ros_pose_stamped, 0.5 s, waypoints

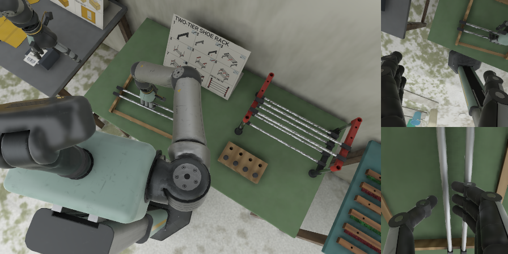R 477 70 58, 1 0 -100, -98 19 -1, 22, tips 0 -21 145, 23 19 147, 0 19 147, -23 20 147. L 429 363 443, -1 0 -100, 0 -100 0, 126, tips 0 76 145, 23 -74 147, 0 -74 147, -23 -74 147. Base. Camera 39 -260 1260, 28 8 -96, 24 -97 -1
right_pose: {position: {x: 0.4769, y: 0.0699, z: 0.0581}, orientation: {x: -0.637, y: 0.771, z: -0.002, w: 0.002}}
right_gripper: {position: 0.0222}
right_thumb: {thumb_x: 0.0000, thumb_y: -0.0206, thumb_z: 0.1449}
right_index: {index_x: 0.0230, index_y: 0.0194, index_z: 0.1467}
right_middle: {middle_x: 0.0000, middle_y: 0.0194, middle_z: 0.1469}
right_ring: {ring_x: -0.0230, ring_y: 0.0195, ring_z: 0.1469}
left_pose: {position: {x: 0.4295, y: 0.3629, z: 0.4431}, orientation: {x: -1.000, y: 0.000, z: 0.003, w: 0.002}}
left_gripper: {position: 0.1261}
left_thumb: {thumb_x: 0.0000, thumb_y: 0.0757, thumb_z: 0.1449}
left_index: {index_x: 0.0230, index_y: -0.0741, index_z: 0.1465}
left_middle: {middle_x: 0.0000, middle_y: -0.0741, middle_z: 0.1465}
left_ring: {ring_x: -0.0230, ring_y: -0.0741, ring_z: 0.1465}
base: {forward: 0.0000, left: 0.0000, turn_left: 0.000}

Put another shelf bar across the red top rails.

right_pose: {position: {x: 0.4766, y: 0.0701, z: 0.0432}, orientation: {x: -0.636, y: 0.771, z: -0.002, w: 0.002}}
right_gripper: {position: 0.0078}
right_thumb: {thumb_x: 0.0000, thumb_y: -0.0136, thumb_z: 0.1449}
right_index: {index_x: 0.0230, index_y: 0.0117, index_z: 0.1468}
right_middle: {middle_x: 0.0000, middle_y: 0.0105, middle_z: 0.1470}
right_ring: {ring_x: -0.0230, ring_y: 0.0106, ring_z: 0.1469}
left_pose: {position: {x: 0.4296, y: 0.3628, z: 0.4433}, orientation: {x: -1.000, y: 0.000, z: 0.003, w: 0.002}}
